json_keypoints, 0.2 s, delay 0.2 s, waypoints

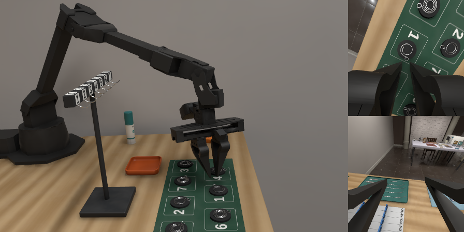R 250 -473 1112, 93 -1 -36, 4 -99 14, 66. L 525 222 834, 5 -15 -99, -94 -35 1, 13. Camera 489 -405 1157, -5 95 -30, 100 4 -7
{"right": {"points": [138.5, -471.6, 1155.4, 248.7, -430.6, 1106.0, 252.0, -515.8, 1117.8]}, "left": {"points": [519.6, 239.2, 952.6, 509.7, 215.9, 834.1, 540.8, 227.5, 833.9]}}

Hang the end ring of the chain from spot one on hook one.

{"right": {"points": [138.5, -471.8, 1155.0, 248.7, -431.1, 1105.5, 251.7, -516.3, 1116.9]}, "left": {"points": [520.3, 235.7, 941.0, 510.8, 212.9, 822.4, 542.0, 224.1, 822.4]}}
